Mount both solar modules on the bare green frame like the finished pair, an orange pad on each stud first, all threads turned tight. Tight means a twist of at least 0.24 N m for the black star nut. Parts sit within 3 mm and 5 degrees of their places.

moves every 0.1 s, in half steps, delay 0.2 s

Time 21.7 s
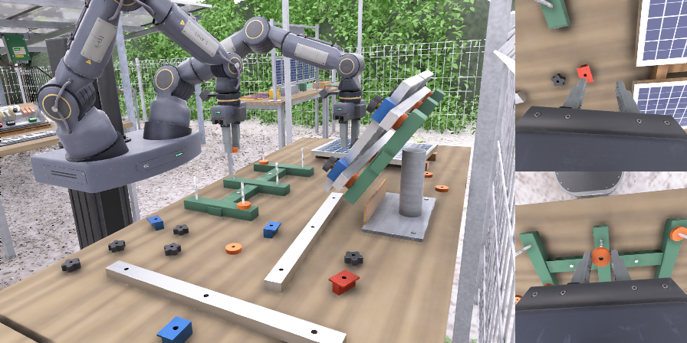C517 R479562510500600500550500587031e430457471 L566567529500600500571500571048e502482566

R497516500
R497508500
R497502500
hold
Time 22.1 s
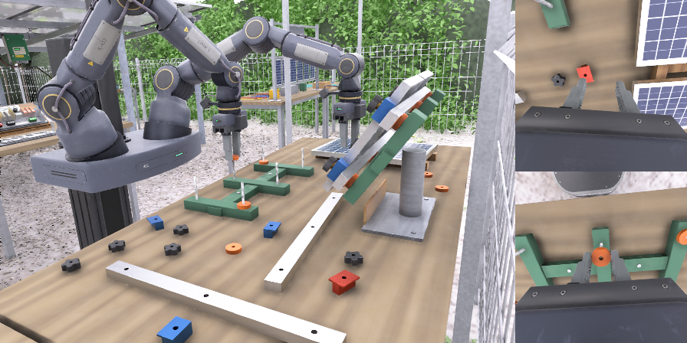C517 R479568510500600500550500587031e433459471 L566567529500600500571500571048e502482566

hold
R497516500
R497536500
R497550500e527530500
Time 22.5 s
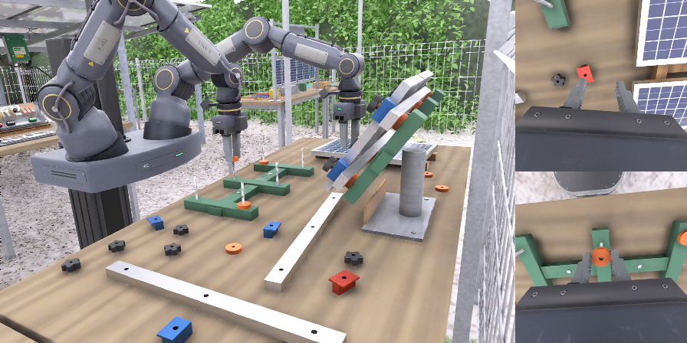C517 R479569510500600500550500587031e433459472 L566567529500600500571500571048e502482566

R499554499
R499544499
R497526500500500500511
R497512500
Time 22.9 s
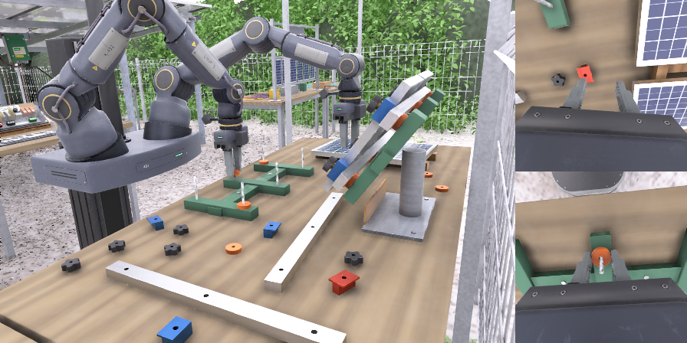C517 R479580510500600500550500587031e438465472 L566567529500600500571500571048e502482566

hold
hold
hold
hold
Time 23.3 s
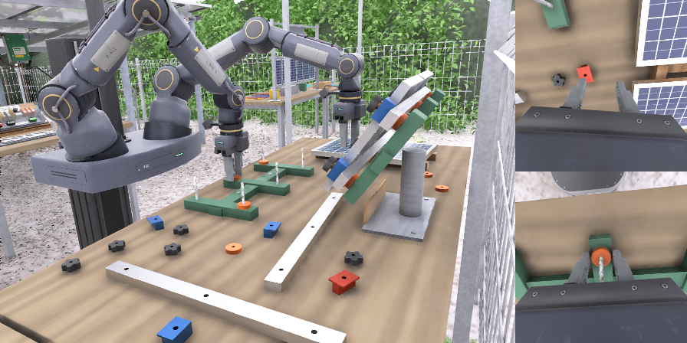C517 R479583510499600500550500587042e440467473 L566567529500600500571500571048e502482566

R497496500501500499506
R497480500
R497458497
R497426494
